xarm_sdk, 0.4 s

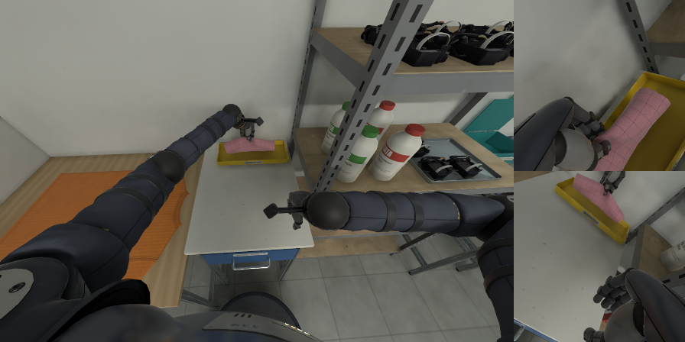R 384 -46 143, -10 -3 -99, 97 23 -10, 36, tips 15 21 124, 21 72 125, 4 72 125, -13 73 121, -27 75 109. L 775 186 108, 3 -5 -100, -99 12 -3, 0, tips 19 -43 123, 21 -58 126, 5 -55 125, -12 -51 120, -28 -52 109. Base. Camera 127 16 633, 65 13 -75, 20 -98 0
right.set_servo_cartesian([384.3, -46.5, 142.9, -174.1, 0.1, 103.4])
right.set_gripper_position(319)
right.move_thumb(14.7, 21.1, 124.4)
right.move_index(21.2, 71.8, 125.1)
right.move_middle(4.0, 72.5, 125.4)
right.move_ring(-12.9, 72.8, 121.1)
right.move_little(-27.5, 75.0, 109.0)
left.set_servo_cartesian([774.9, 185.9, 108.4, -178.2, -2.4, -97.2])
left.set_gripper_position(0)
left.move_thumb(18.6, -42.6, 122.8)
left.move_index(21.2, -57.8, 126.0)
left.move_middle(4.8, -54.5, 124.8)
left.move_ring(-12.2, -51.2, 120.1)
left.move_little(-27.6, -51.7, 109.2)
base.move(0.0, 0.0, 0.0)

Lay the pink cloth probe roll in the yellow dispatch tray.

right.set_servo_cartesian([383.9, -46.5, 143.0, -174.1, 0.1, 103.4])
right.set_gripper_position(315)
right.move_thumb(14.5, 21.2, 124.5)
right.move_index(21.1, 71.3, 125.9)
right.move_middle(4.1, 72.0, 125.5)
right.move_ring(-12.9, 72.9, 121.1)
right.move_little(-27.2, 74.4, 108.9)
left.set_servo_cartesian([778.4, 185.5, 109.2, -177.9, -2.3, -97.1])
left.move_thumb(18.1, -63.2, 113.2)
left.move_index(20.0, -40.9, 119.0)
left.move_middle(4.4, -47.7, 121.2)
left.move_ring(-12.2, -52.0, 120.1)
left.move_little(-27.5, -52.1, 109.2)
